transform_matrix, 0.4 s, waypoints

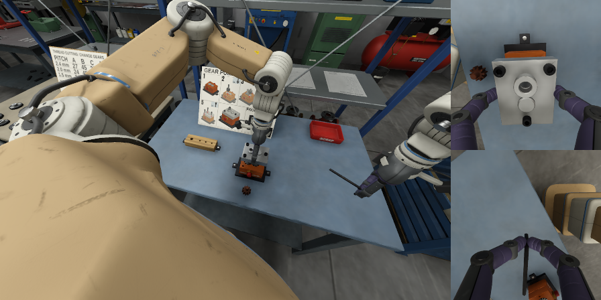R 473 -85 193, -3 -3 -100, -100 5 3, 0, tips 0 -7 145, 0 9 146. L 402 234 133, 0 0 -100, 86 50 0, 71, tips 0 44 146, 0 -43 146. Base. Head 46 51. Camera 71 56 599, 43 45 -78, 72 -69 0
right matrix: -0.050 -0.998 -0.029 0.473 -0.998 0.051 -0.026 -0.085 0.028 0.027 -0.999 0.193; gripper: 0.000; thumb: 0.000 -0.007 0.145; index: 0.000 0.009 0.146
left matrix: -0.504 0.864 0.004 0.402 0.864 0.504 -0.001 0.234 -0.003 0.002 -1.000 0.133; gripper: 0.071; thumb: 0.000 0.044 0.146; index: 0.000 -0.043 0.146
base: 0.000 0.000 0.000
head: 0.804 0.896

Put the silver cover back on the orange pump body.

right matrix: -0.050 -0.998 -0.029 0.473 -0.998 0.051 -0.025 -0.085 0.026 0.027 -0.999 0.193; thumb: 0.000 0.019 0.130; index: 0.000 -0.026 0.123
left matrix: -0.504 0.864 0.009 0.402 0.863 0.504 -0.021 0.236 -0.023 -0.003 -1.000 0.130; gripper: 0.056; thumb: 0.000 0.009 0.137; index: 0.000 0.008 0.128
